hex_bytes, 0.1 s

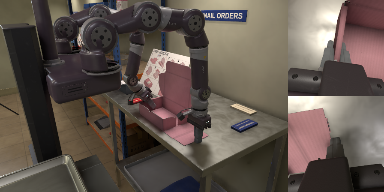R 213 548 835, 1 100 -1, 50 -1 -87, 0. L 26 529 1170, 49 82 29, 50 0 -87, 13. Base. Camera 560, -2 37 93, 100 4 0

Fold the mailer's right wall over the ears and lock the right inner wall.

7FD7F87D1800800800FFF802800804800800800EC1800800800
